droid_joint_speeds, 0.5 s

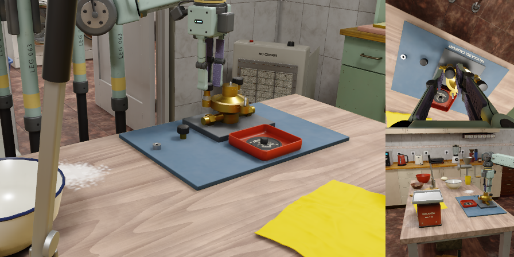R joints -62 103 74 114 72 99 105, 648 14 113, 0 0 -100, -32 95 -1, 27. Torso joints 501. Camera 1341 -631 371, -70 61 -36, 65 76 2

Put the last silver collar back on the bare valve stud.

[0.09, 0.11, -0.04, -0.09, -0.11, 0.02, -0.29, 0.78, 0.000]
